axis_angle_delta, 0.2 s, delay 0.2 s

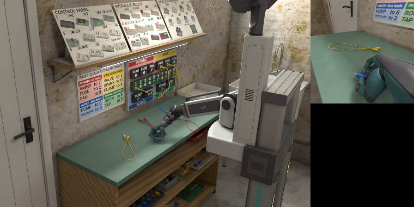R 531 9 13, -22 46 -86, 92 38 -3, 0, tips 18 36 105, 21 57 103, 7 33 77, -8 29 70, -16 30 60. Base. Camera -442 1657 1027, 48 -80 -37, -85 -52 2

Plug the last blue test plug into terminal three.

position: 2.2 -3.7 5.4; rotation: 0.14 0.30 -0.94 12.1; gripper: 0.1; thumb: 0.0 0.2 -0.3; index: -0.1 -0.4 -0.2; middle: 0.0 0.1 -0.4; ring: 0.0 0.0 -0.4; little: 0.0 0.1 -0.1
base: 0.0 0.0 0.0
